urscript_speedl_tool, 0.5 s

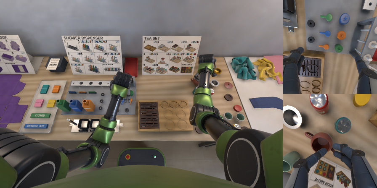R 422 792 556, -1 100 -1, -79 -1 -61, 15, tips 0 -17 145, 12 15 146, -12 16 146. L -91 752 424, 0 100 0, -2 0 100, 126, tips 0 75 145, 12 -74 146, -12 -74 146. Base. Head 0 62. Camera 1694, 0 88 47, 100 0 0

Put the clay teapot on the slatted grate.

speedl(in_tool([0.002, -0.023, 0.003, 0.00, 0.01, 0.04]), a=5) # right
rq_move(224) # right
set_thumb([0.000, 0.000, 0.000]) # right
set_index([0.000, 0.000, 0.000]) # right
set_middle([0.000, 0.000, 0.000]) # right
speedl(in_tool([0.000, 0.000, 0.000, 0.00, 0.00, 0.00]), a=5) # left
rq_move(0) # left
set_thumb([0.000, 0.000, 0.000]) # left
set_index([0.000, 0.000, 0.000]) # left
set_middle([0.000, 0.000, 0.000]) # left
set_base([0.000, 0.000, 0.000])
set_head([0.00, 0.00])
